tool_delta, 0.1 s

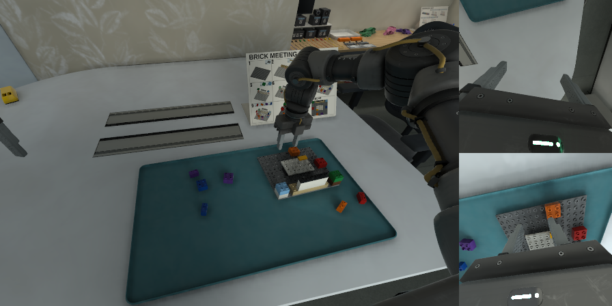R 208 505 561, 0 100 1, 96 0 27, 50. L -410 272 225, 0 100 0, -19 0 -98, 110. Base. Camera 579, 0 70 71, 100 0 0

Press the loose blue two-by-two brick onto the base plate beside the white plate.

R491443500500499499500 L499500501 B500500500
